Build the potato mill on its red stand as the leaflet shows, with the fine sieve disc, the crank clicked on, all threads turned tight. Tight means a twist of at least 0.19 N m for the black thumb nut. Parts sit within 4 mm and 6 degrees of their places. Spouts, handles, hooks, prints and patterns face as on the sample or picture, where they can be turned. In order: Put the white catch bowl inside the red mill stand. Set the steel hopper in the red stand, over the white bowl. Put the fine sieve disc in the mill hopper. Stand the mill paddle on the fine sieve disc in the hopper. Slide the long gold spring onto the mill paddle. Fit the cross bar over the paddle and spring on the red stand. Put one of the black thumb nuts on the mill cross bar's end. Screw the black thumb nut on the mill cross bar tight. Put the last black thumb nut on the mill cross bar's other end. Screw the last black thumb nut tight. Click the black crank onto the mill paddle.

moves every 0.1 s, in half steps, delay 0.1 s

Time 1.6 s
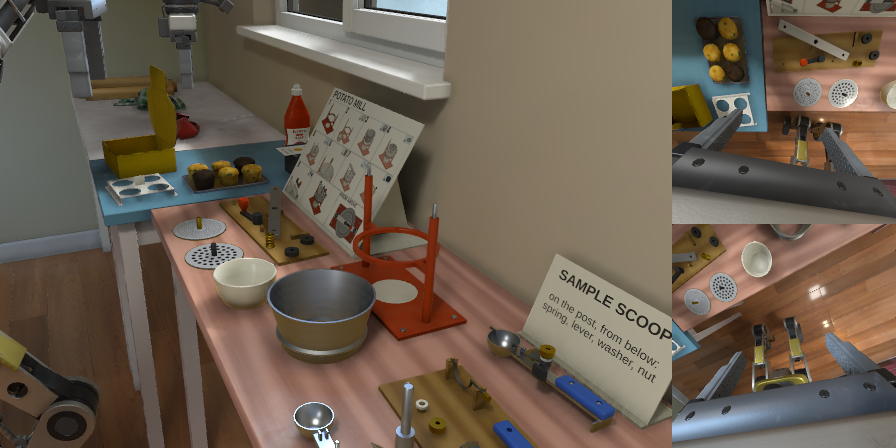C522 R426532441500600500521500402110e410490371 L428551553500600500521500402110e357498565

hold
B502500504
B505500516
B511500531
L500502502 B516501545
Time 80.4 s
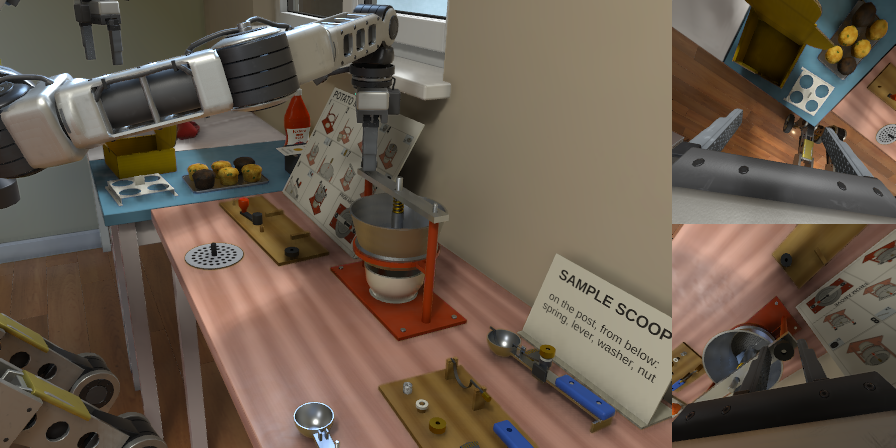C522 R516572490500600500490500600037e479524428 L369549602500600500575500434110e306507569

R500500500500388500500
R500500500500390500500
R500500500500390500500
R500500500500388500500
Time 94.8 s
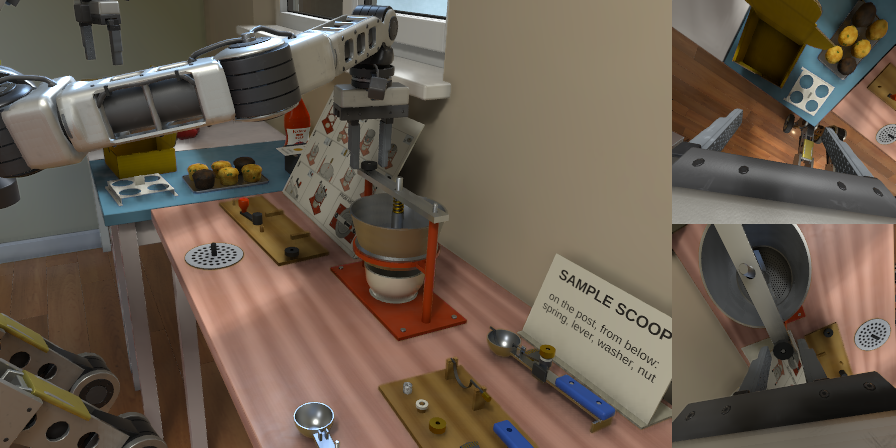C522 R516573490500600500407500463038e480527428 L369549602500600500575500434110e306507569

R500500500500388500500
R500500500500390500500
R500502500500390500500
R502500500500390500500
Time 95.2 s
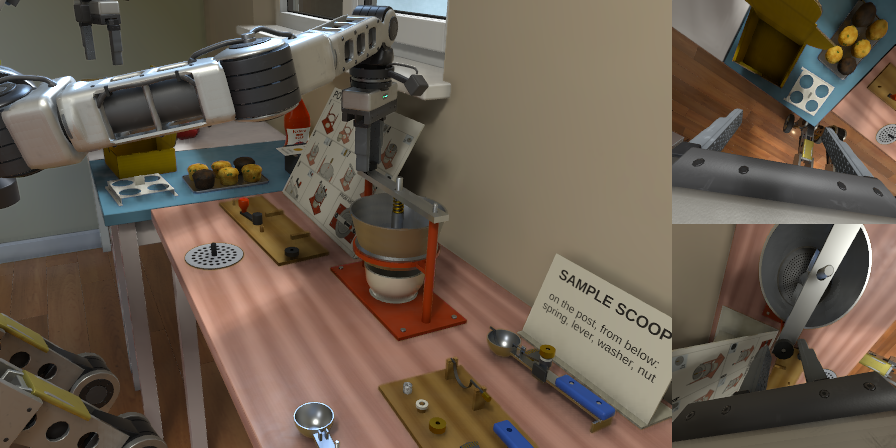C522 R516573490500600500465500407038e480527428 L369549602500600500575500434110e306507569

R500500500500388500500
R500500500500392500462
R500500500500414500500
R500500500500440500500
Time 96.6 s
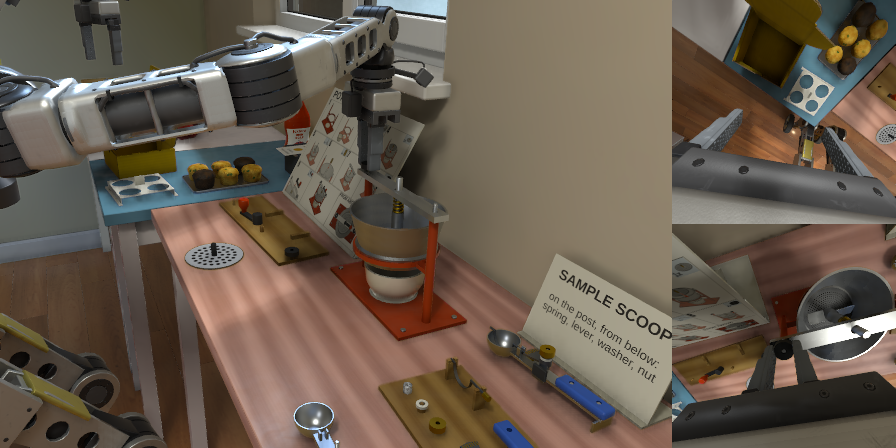C522 R516573490500600500531500405024e480529428 L369549602500600500575500434110e306507569

R500500500500610500500
R500500500500610500500
R500500500500612500500e498490500
R500500500500612500500
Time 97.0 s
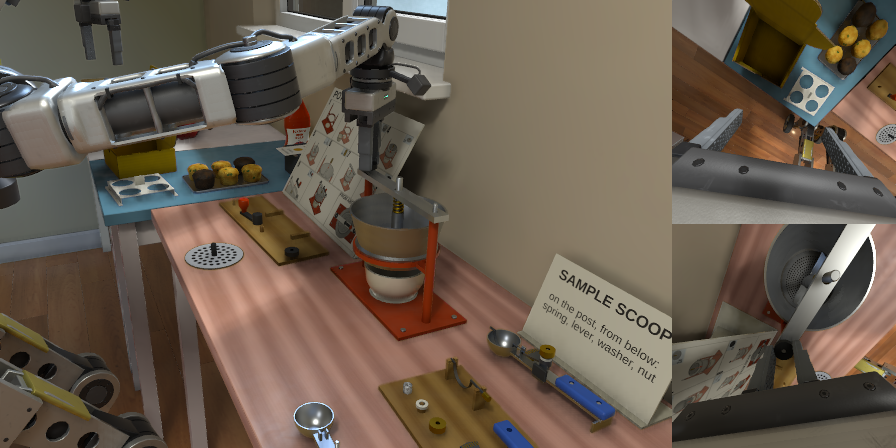C522 R516573490500600500453500412024e480528428 L369549602500600500575500434110e306507569

R500500500500612500500
R500500500500610500500
R500500500500610500500
R500500500500612500500
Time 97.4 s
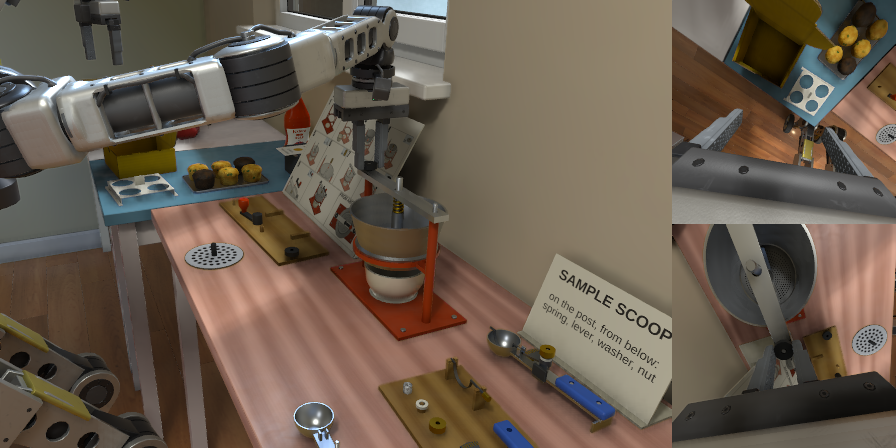C522 R516573490500600500403500475024e480527428 L369549602500600500575500434110e306507569

R498500500500612500500
R498500500500610500500e498490500
R498500500500610500500
R498500500500612500500
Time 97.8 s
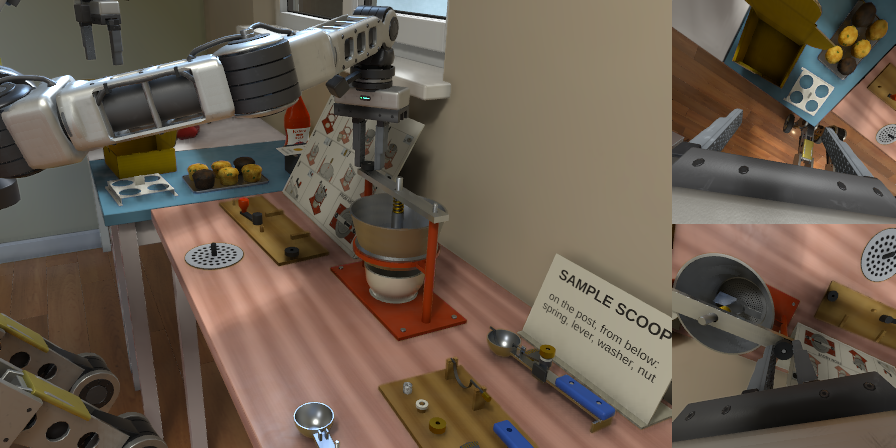C522 R516573490500600500416500554024e480526428 L369549602500600500575500434110e306507569

R498500500500612500500
R498500500500610500500
R498500500500610500500
R498500500500612500500
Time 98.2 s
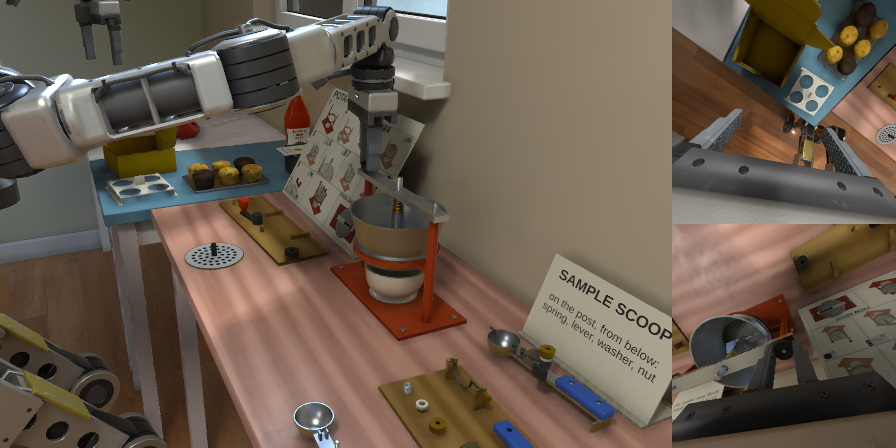C522 R516573490500600500483500598024e479525428 L369549602500600500575500434110e306507569

R498500500500612502500e498488504
R498500500500610502500
R498500500500610500500
R498500500500612500500
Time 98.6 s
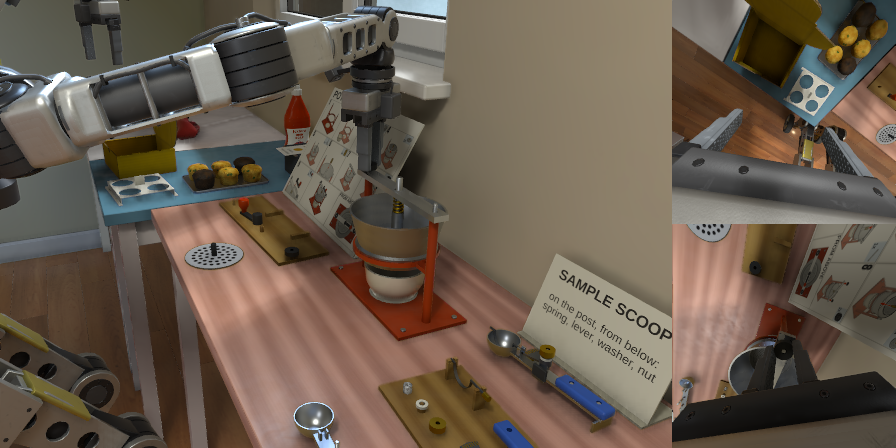C522 R516573490500600500560500580024e479523428 L369549602500600500575500434110e306507569

R498500502500608502500
R498500502500586502500
R498500502500560500513
R498500500500532500500
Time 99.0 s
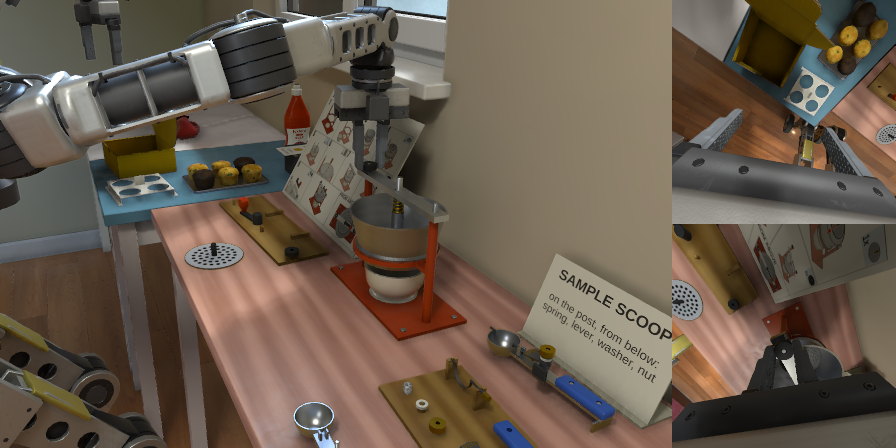C522 R516573490500600500599500517024e479522428 L369549602500600500575500434110e306507569

hold
hold
R502500500500496502500
R500500500500478502500
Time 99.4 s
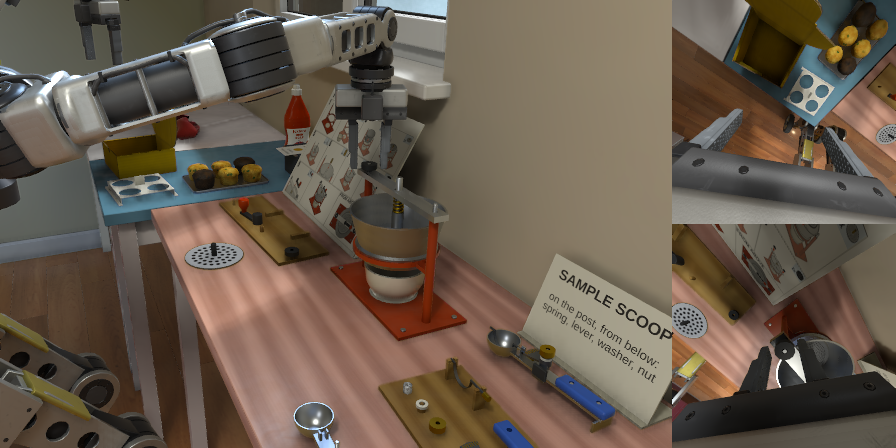C522 R516573490500600500600500503037e479522428 L369549602500600500575500434110e306507569

R500500500500456500500
R500500500500426500500
R500500500500402500500
R500500500500392500500
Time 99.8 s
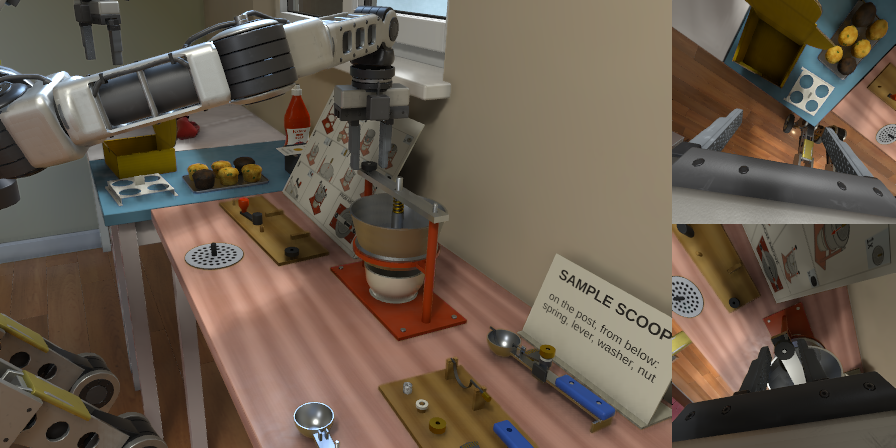C522 R516573490500600500594500534037e479523428 L369549602500600500575500434110e306507569

R500500500500390500500e500500500
R500500500500390500500
R500500502500388500500
R500502500500388500500
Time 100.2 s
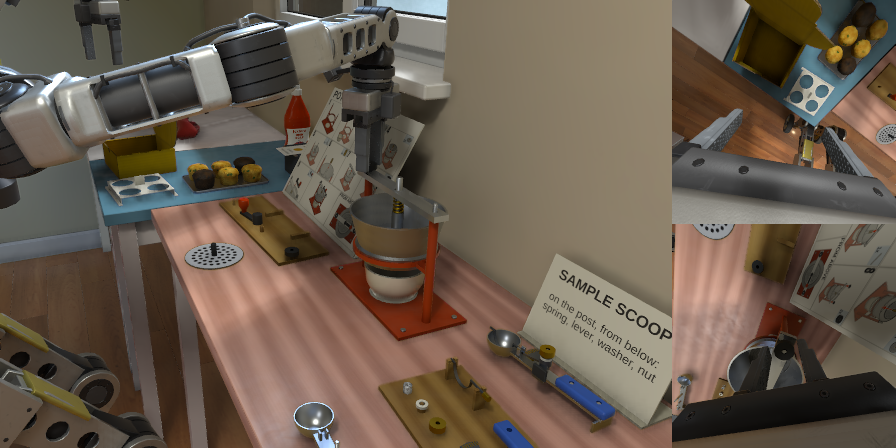C522 R516573490500600500540500592037e479523428 L369549602500600500575500434110e306507569

R500500500500390500500
R500500500502390500500
R500500500502388500500
R500500500500388500500
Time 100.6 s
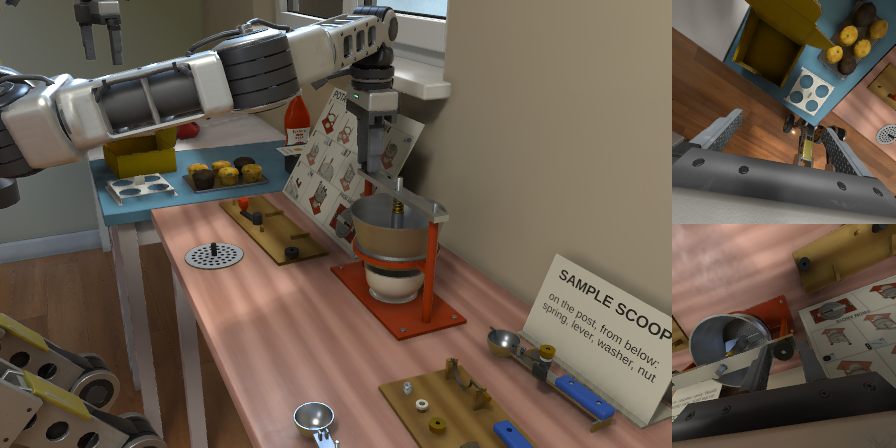C522 R516573490500600500460500592037e480525428 L369549602500600500575500434110e306507569

R500500500500390500500e500500500
R500500500500390500500
R500500500500390500500
R500500500500388500500
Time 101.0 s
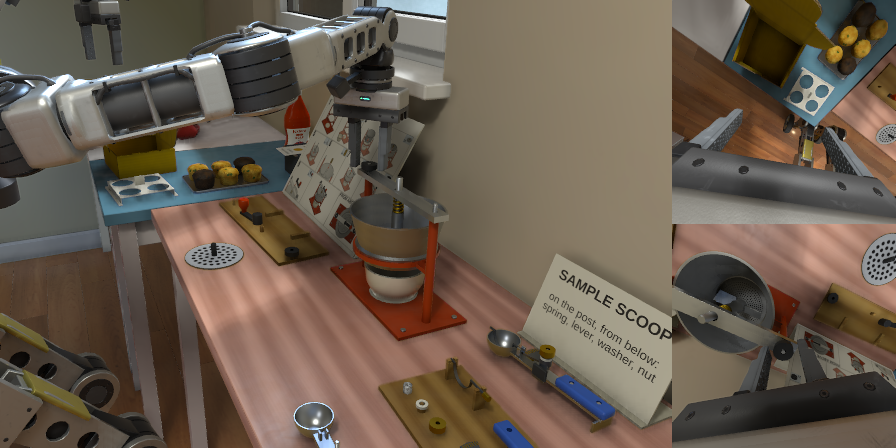C522 R516573490500600500406500533037e480526428 L369549602500600500575500434110e306507569

R502500500500388500500
R500500500500390500500
R500500500500390500500
R500500500500388500500
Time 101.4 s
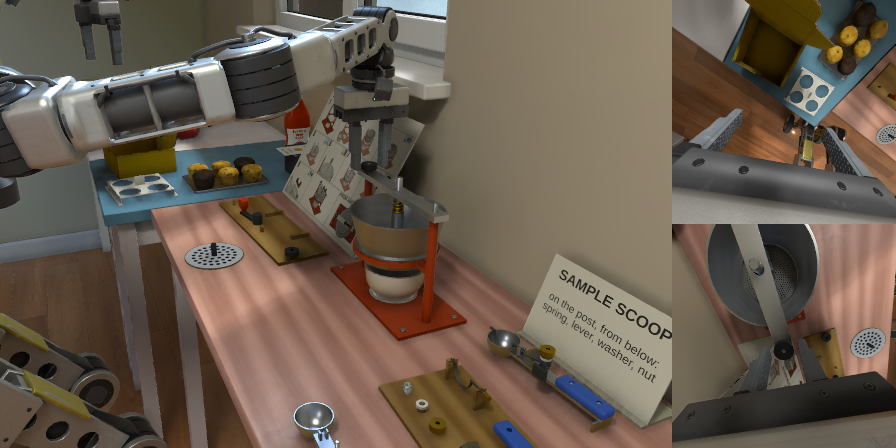C522 R516573490500600500412500453037e480527428 L369549602500600500575500434110e306507570

R500500500500388500500e500498500
R500500500500390500500
R500500500500390500500
R500502498500390502500
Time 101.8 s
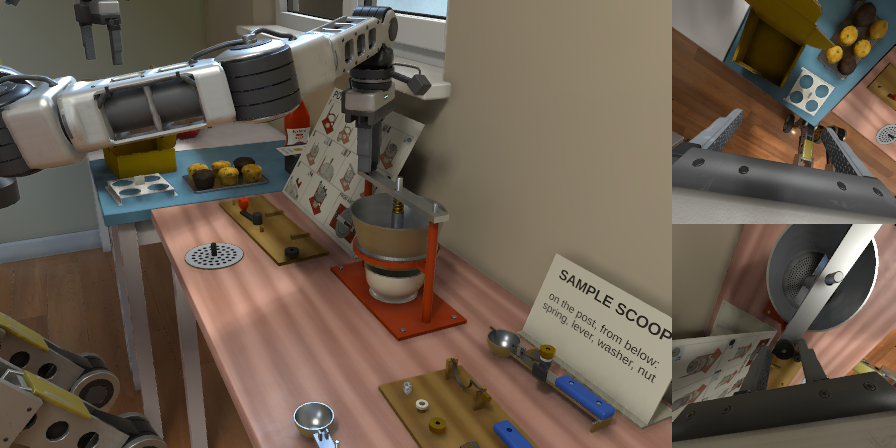C522 R516573490500600500474500403037e480528428 L369548602500600500575500434110e306507570

R500500500500392502463
R500500500500414500500
R500500500500440498500
R500500500500468500500
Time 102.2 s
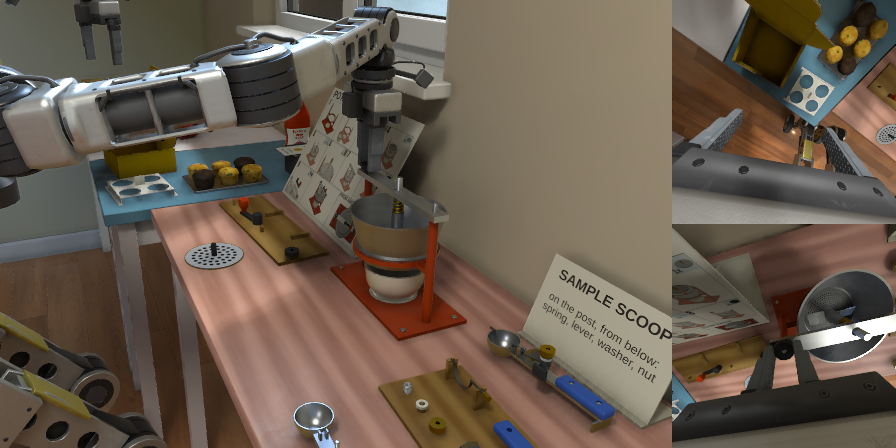C522 R516573490499600500547500412026e480529428 L369549602500600500575500434110e306507570

hold
hold
hold
R500500500500522500500
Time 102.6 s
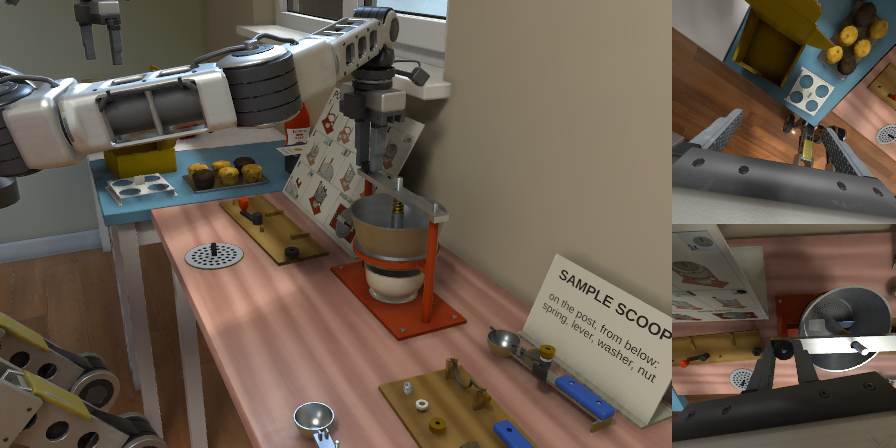C522 R516573490500600500559500419025e480529428 L369549602500600500575500434110e306507570

R500500500500548500500
R500500500500576500500
R500500500500598500500e498490500
R500500500500610500500
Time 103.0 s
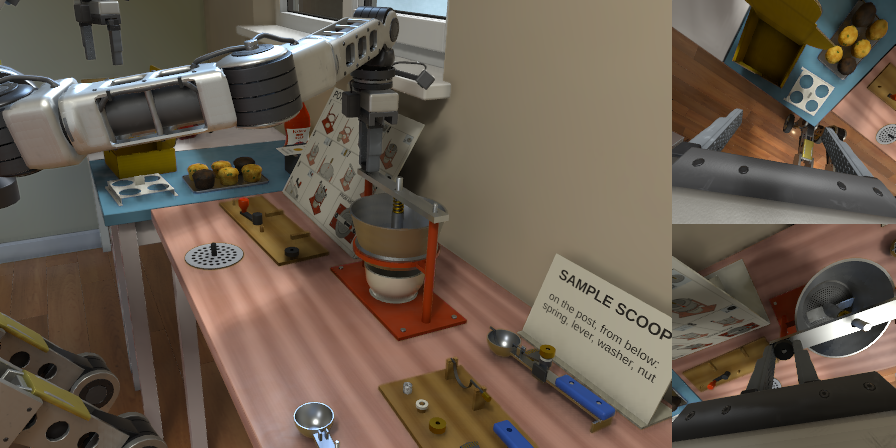C522 R516573490500600500520500402025e480529428 L369549602500600500575500434110e306507570

R500500500500612500500
R500500500500612500500
R500500500500612500500
R500500500500612500500
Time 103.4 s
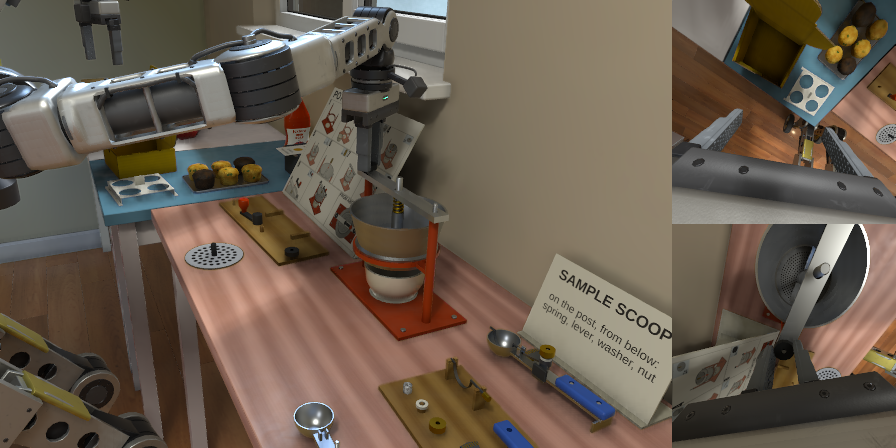C522 R516573490500600501442500419025e480528428 L369549602500600500575500434110e306507569

R500500500500606500500
R500500500500582500500
R500500500500554500500
R500500500500540500500e498490500
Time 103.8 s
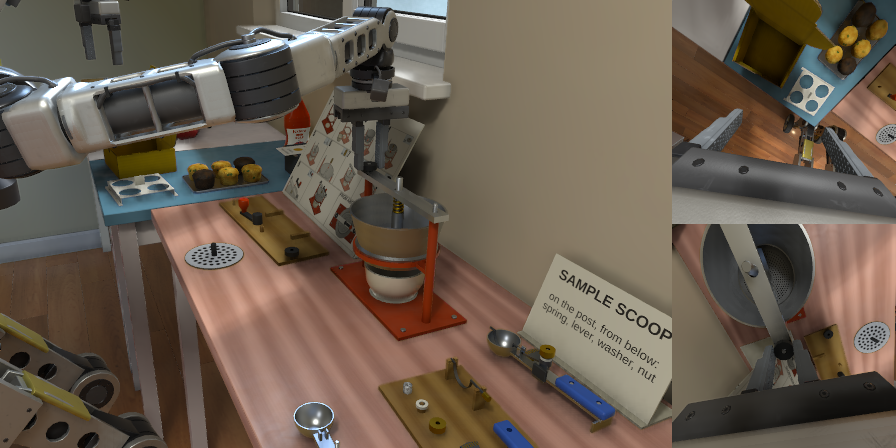C522 R516573490500600501404500473025e480528428 L369549602500600500575500434110e306507569

R500500500500538500500
R498500500500536500500
R498500500500542500500
R498500500500568500500
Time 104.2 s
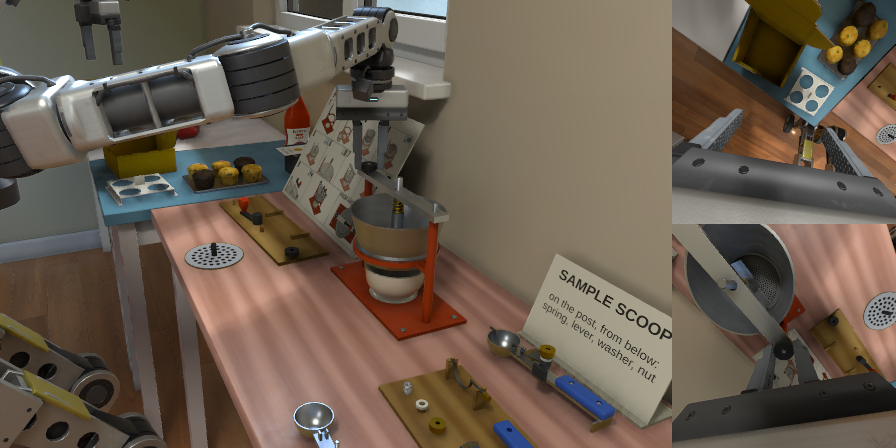C522 R516573490500600500400500501025e480526428 L369549602500600500575500434110e306507569

R498500500500594500500
R498500500500608500500
R498500500500612502500
R498500500500612502500
